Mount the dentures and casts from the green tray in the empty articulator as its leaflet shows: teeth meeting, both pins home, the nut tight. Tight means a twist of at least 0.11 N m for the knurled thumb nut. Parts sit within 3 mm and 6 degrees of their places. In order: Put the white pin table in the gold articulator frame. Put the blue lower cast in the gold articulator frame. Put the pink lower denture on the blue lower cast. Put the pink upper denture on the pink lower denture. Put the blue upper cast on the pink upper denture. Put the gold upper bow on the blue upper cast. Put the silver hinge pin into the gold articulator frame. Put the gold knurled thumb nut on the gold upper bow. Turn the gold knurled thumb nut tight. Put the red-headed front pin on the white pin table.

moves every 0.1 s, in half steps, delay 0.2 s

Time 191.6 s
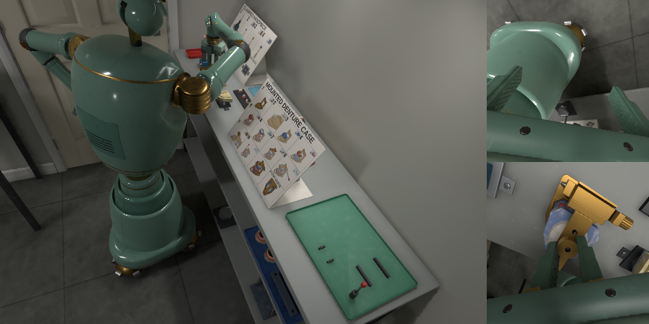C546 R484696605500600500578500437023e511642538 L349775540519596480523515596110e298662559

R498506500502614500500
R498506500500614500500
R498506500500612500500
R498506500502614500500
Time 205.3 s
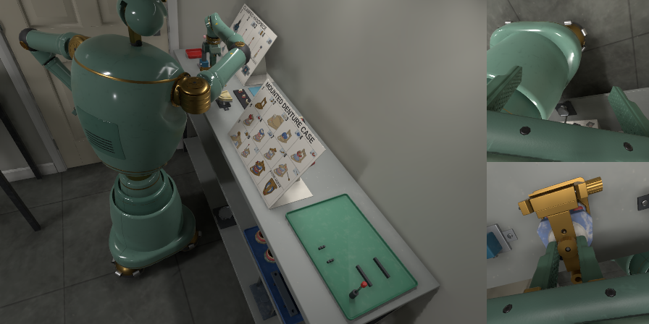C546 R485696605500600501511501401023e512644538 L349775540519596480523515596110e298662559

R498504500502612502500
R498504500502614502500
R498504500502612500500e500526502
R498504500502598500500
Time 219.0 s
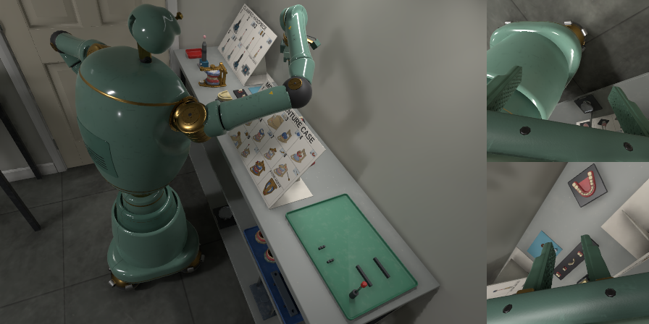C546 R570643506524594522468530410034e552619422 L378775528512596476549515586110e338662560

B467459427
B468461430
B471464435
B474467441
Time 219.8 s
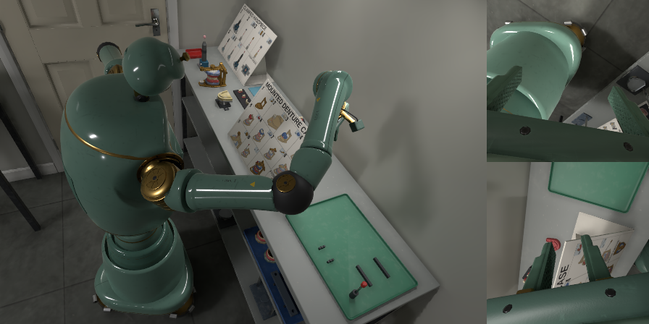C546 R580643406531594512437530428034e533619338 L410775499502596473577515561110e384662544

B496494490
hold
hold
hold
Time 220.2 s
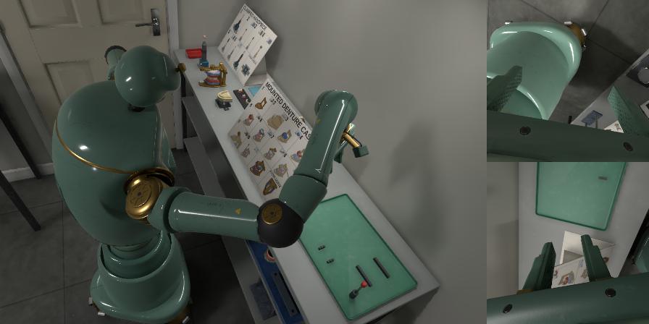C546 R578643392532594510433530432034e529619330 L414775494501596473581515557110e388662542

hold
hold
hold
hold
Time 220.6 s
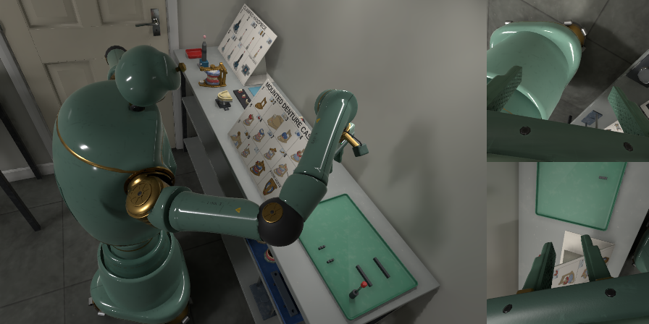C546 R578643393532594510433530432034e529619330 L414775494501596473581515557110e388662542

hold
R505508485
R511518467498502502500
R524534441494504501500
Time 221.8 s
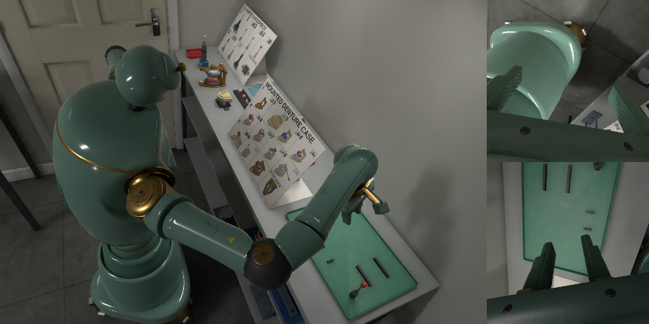C546 R593664357534594500428525435034e523632312 L414775494501596473581515557110e388662542

R532570404476512521500
R526574417479510517500
R520570438484506512500
R512558465
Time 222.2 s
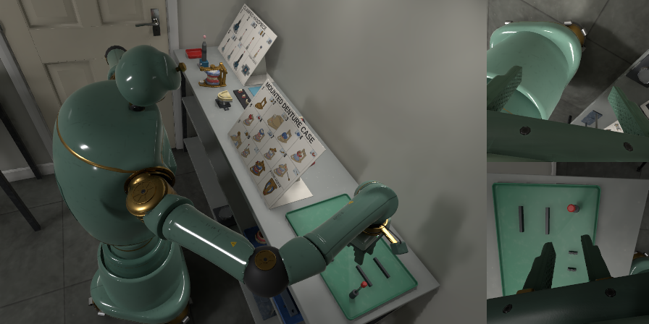C546 R600679336520597484421506439034e526636314 L414775494501596473581515557110e388662542

R504542488496500501500
R500520498
hold
R500498502
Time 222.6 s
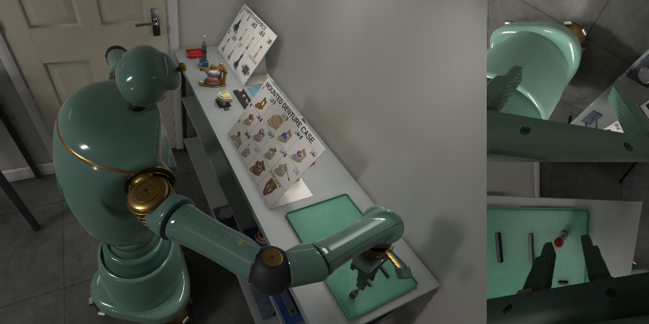C546 R602690330516596478420500440034e527640315 L414775494501596473581515557110e388662542

hold
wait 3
R500500502
hold
hold
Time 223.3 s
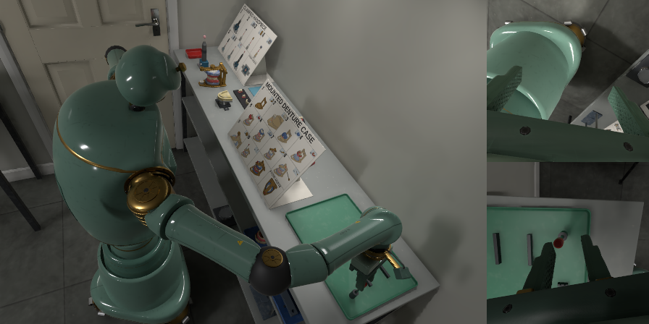C546 R602690330516596478420500440034e527639315 L414775494501596473581515557110e388662542

hold
R507502505
R516506511
R517518509
R509528506
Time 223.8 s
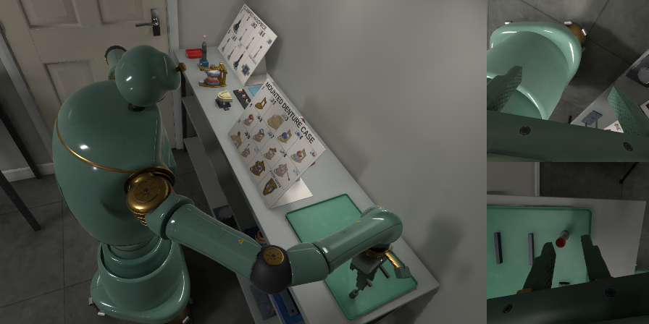C546 R604691331516596478420500440034e528640316 L414775494501596473581515557110e388662542

R502528500
R500524500
R500514500
R500504500
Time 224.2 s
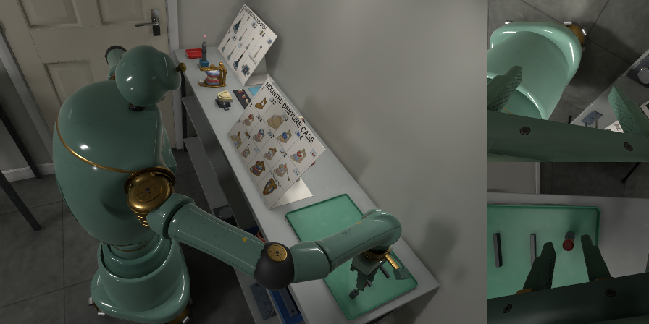C546 R606697332516596477420500441034e530642319 L414775494501596473581515557110e388662542

hold
R498498500502500500466
hold
hold
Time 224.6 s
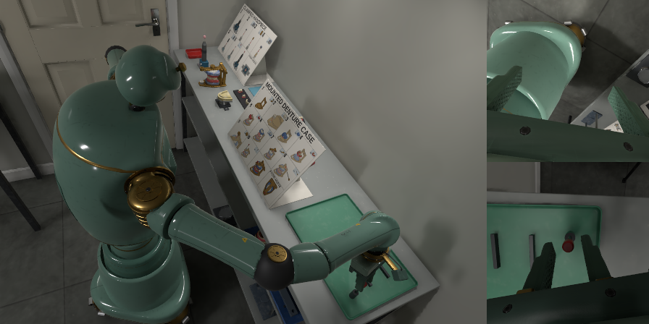C546 R606697332516596478420500440026e530643319 L414775494501596473581515557110e388662542

hold
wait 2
R500486498
R500468498
R500444500
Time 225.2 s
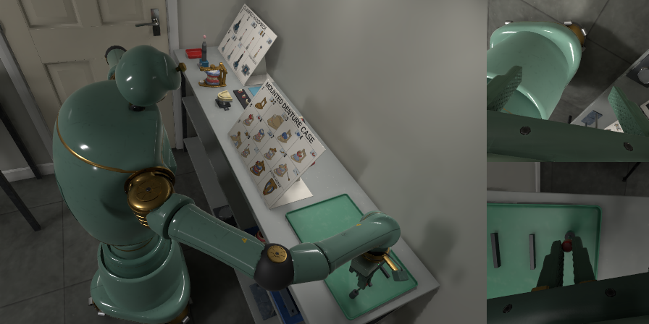C546 R606696332516596478420500441012e530642319 L414775494501596473581515557110e388662542

R497424504498496498500
R490402513500488498500
R480392523505478497500
R467394541509472493500
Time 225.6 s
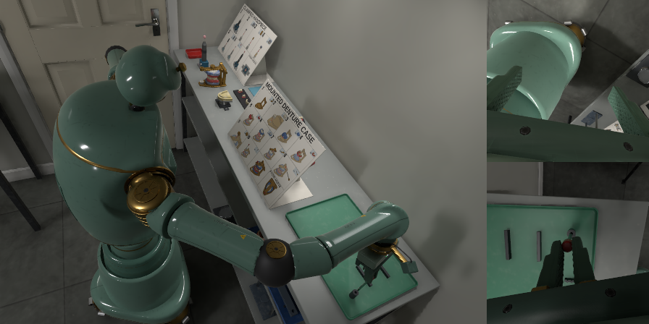C546 R605681333518596479422501437012e529636318 L414775494501596473581515557110e388662542

R455406555509468491500
R442420568510464489500
R433436576508464491500e470480471
R426450583505462495500e479480482
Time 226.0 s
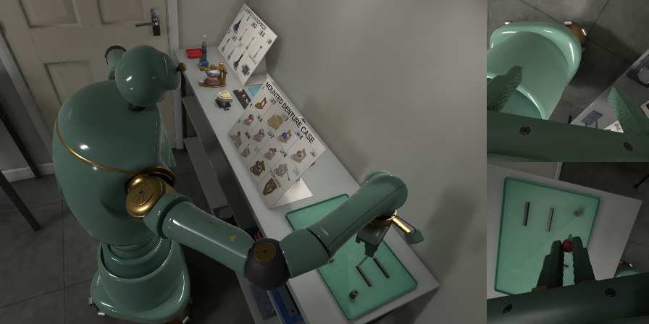C546 R596661344529595491439511421012e523629312 L414775494501596473581515557110e388662542

R423460587501460496500
R421468589498460500500
R419474590497460504500
R420478592495458505500
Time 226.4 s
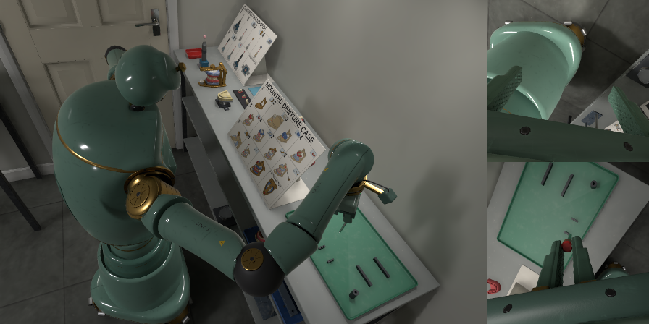C546 R580652362534594500464513408012e520625310 L414775494501596473581515557110e388662542

R426480597495458505500
R435486599495460503500
R446494597497462504500
R462498575500470502500
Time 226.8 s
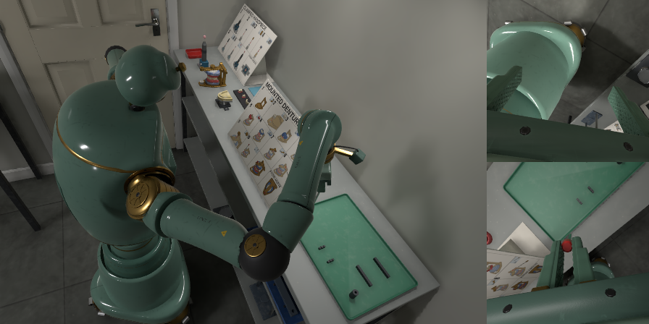C546 R565647382531595506493509401012e522620317 L414775494501596473581515557110e388662542

R478500549500480502500
R490500525
R496500510502496500500
hold
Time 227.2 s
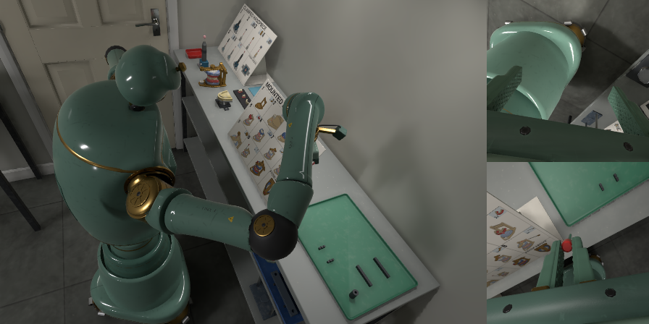C546 R560647394529595509508507401012e525618324 L414775494501596473581515557110e388662542

hold
hold
B502504506
B504512517
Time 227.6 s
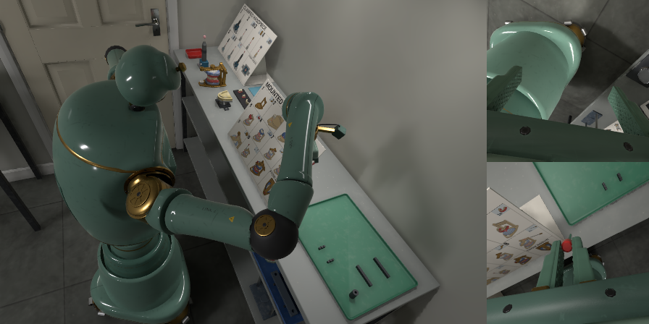C546 R560647394529595510509508401012e525618323 L414775494501596473581515557110e388662542

B507520530
B509528541
B511535552
B513541561
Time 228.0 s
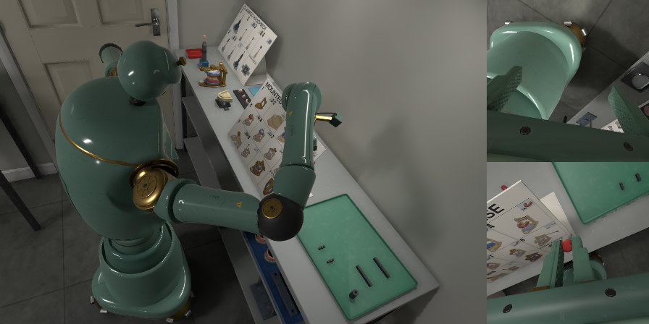C546 R560647413528595513517508402012e531618341 L406775502503596473576515564110e377662547

B514546568
R498498502 B515551574
B516553577
B516554578
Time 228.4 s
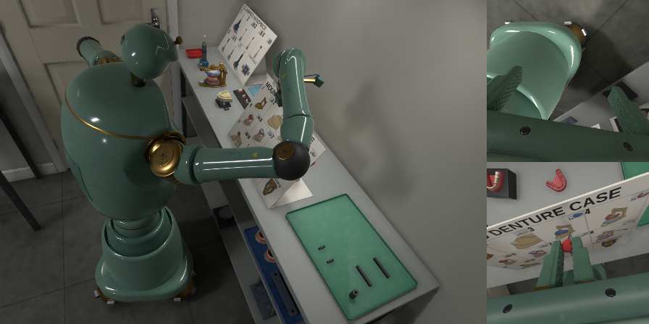C546 R553647461525595518536508407012e540618384 L386775517508596474562515577110e348662556

B516553577
B516551574
B515547569
B513543563
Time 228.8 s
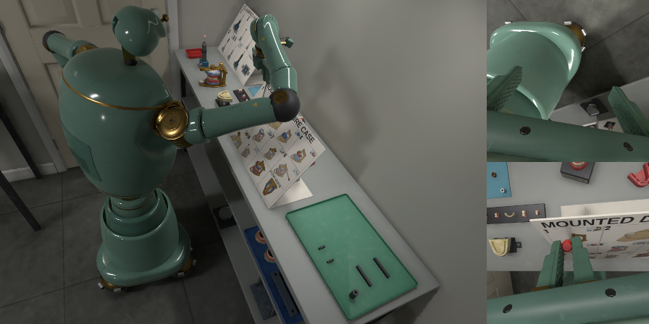C546 R534647513521595523556508417012e539618435 L358775530514596477543515589110e313662559

B511536553
B509529542
B507521531
B505513519
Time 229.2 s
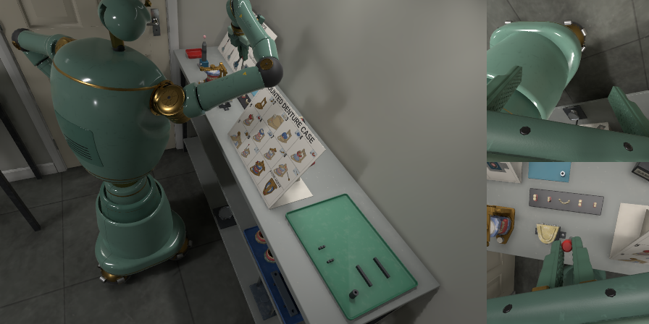C546 R514647547517595526568508428012e531618470 L337775535518596479528515595110e288662556

hold
hold
hold
hold
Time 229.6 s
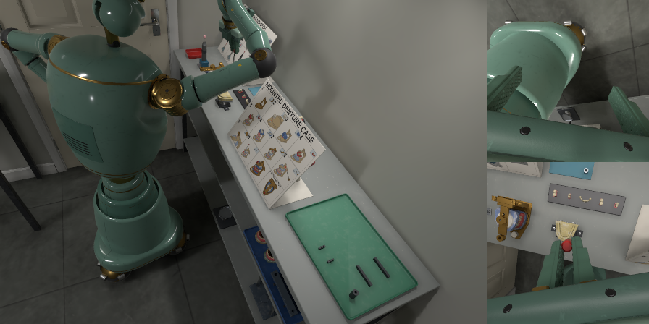C546 R509647553516595527571508430012e528618477 L333775536519596480524515596110e283662555

hold
R492504511500498500500
R482510523500492500500
R466520547498484500500
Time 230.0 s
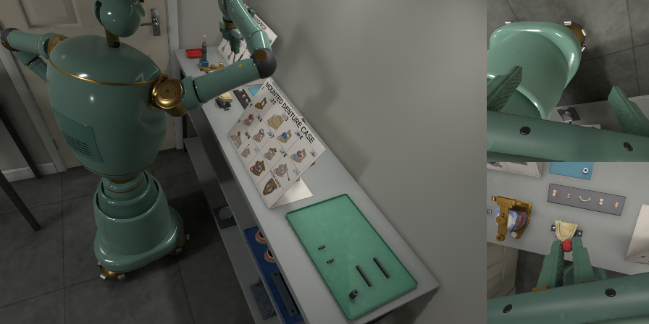C546 R508647554516595527571508430012e528618478 L333775536518596480525515596110e283662555

R452526569496476497500
R442534582496470497500
R437536587496464497500
R437536589496460497500
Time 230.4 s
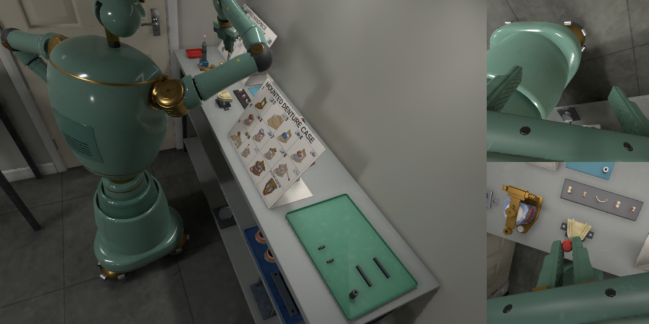C546 R500653567513596526582505442012e524618491 L333775536518596480525515596110e283662555

R437536589497460495500
R437538591499462496500
R437538587500466498500
R445536578500472498500
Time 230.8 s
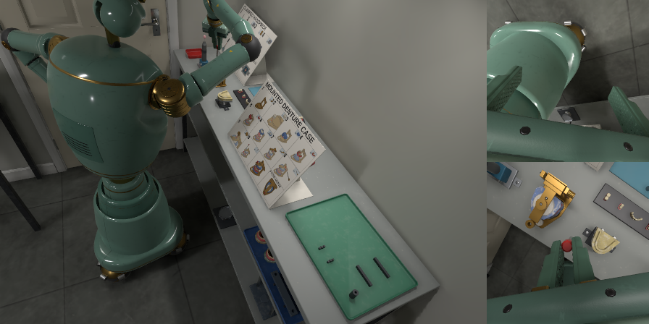C546 R487661587508596526595501467012e514621510 L333775536518596480525515596110e283662555

R455532566502480498500
R471530542502490500500
R485526520
R495514505
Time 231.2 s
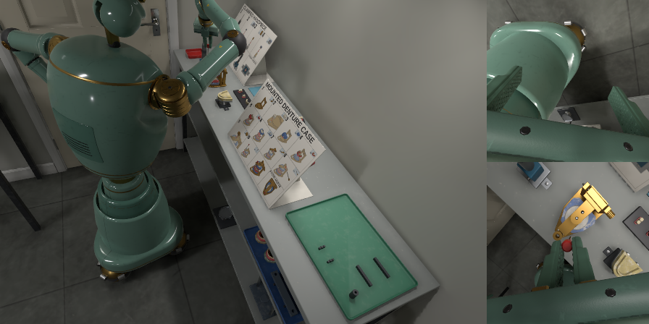C546 R477668601505596526598500482012e504626522 L333775536518596480525515596110e283662555

hold
hold
hold
R496500497502500498500
R492502497
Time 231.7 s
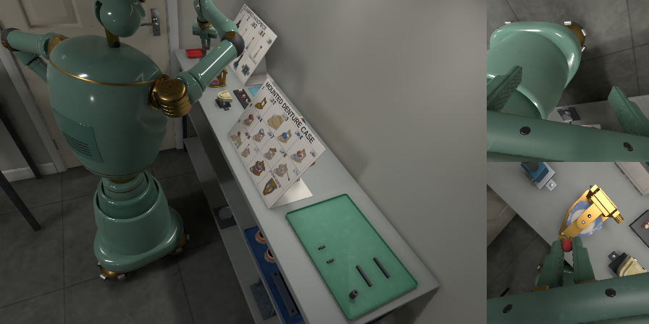C546 R476670601505596527598500482012e504627522 L333775536518596480525515596110e283662555

R490502496504498499500
R490502496504498501500
R491502494504500501500
R491502494504500501500
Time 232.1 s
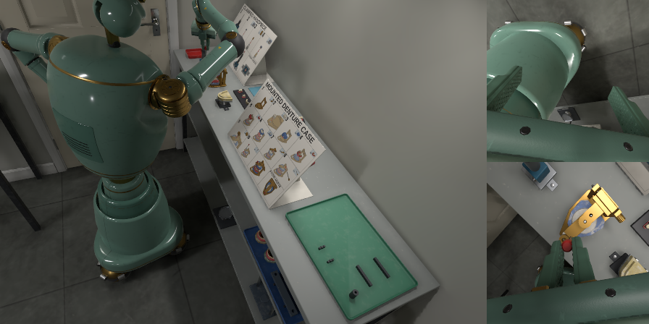C546 R475671601506596529598500483012e504627522 L333775536518596480525515596110e283662555

R489502494504500499500
R488502496504500499500
R490504496504500501500
R491504494504500501500
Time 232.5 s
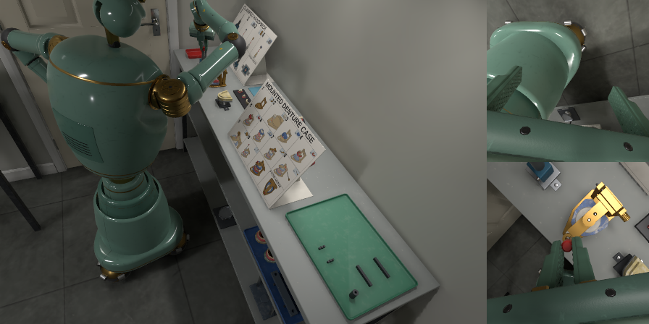C546 R473671600506595532598500482012e505628521 L333775536518596480525515596110e283662555

R495506495
R496508497
R498510500
R498510500
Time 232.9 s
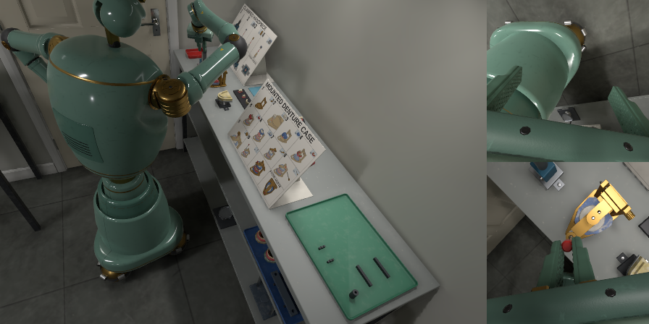C546 R471673600506594534598500482012e506629521 L333775536518596480525515596110e283662555

R498510500
R500510498
R500510498
R500510498
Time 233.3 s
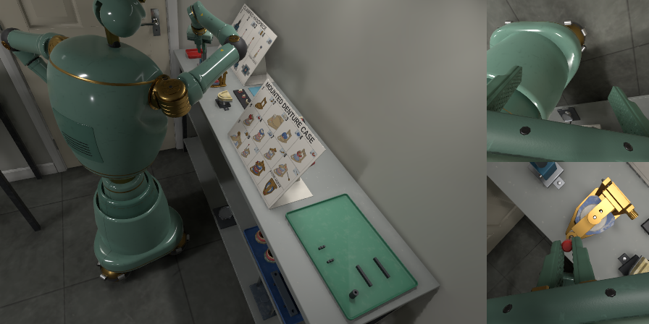C546 R471675600506594534598500482012e506630521 L333775536518596480525515596110e283662555

R500512500
R500512500
R498510498
R498510498
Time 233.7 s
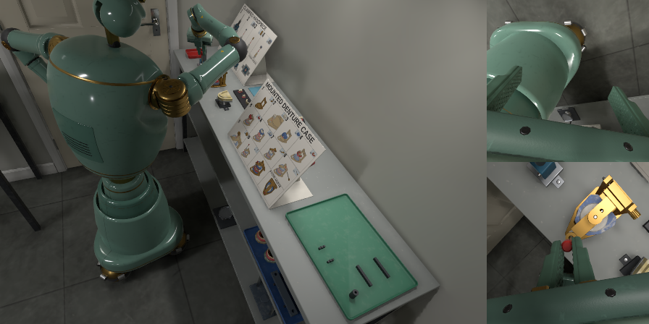C546 R471678600506594534598500482012e507632522 L333775536518596480525515596110e283662555

R500510498
R500510500
R500510500
R498512498
